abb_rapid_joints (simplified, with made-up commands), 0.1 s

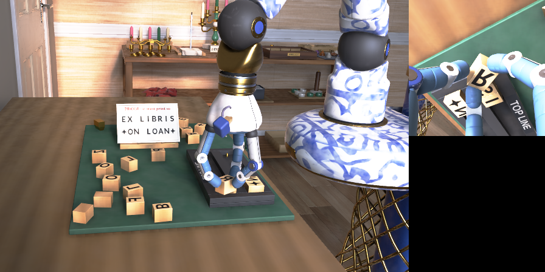R joints -45 32 -12 104 9 44 86, 436 272 78, 1 0 -100, 54 -84 1, 25, tips 0 -17 143, 21 8 145, -20 7 145. Torso joints 469. Base. Camera 624 927 377, -20 -93 -32, -98 20 5
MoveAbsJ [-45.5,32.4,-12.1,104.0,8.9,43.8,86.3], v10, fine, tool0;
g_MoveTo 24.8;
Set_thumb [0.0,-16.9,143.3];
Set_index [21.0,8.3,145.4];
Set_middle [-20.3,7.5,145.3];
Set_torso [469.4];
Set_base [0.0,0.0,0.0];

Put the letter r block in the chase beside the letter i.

MoveAbsJ [-41.3,30.0,-8.1,107.0,5.3,41.5,70.1], v200, fine, tool0;
g_MoveTo 9.9;
Set_thumb [0.0,-16.7,143.2];
Set_index [10.7,6.7,141.9];
Set_middle [-10.3,6.2,142.0];
Set_base [-0.1,-0.1,0.0];
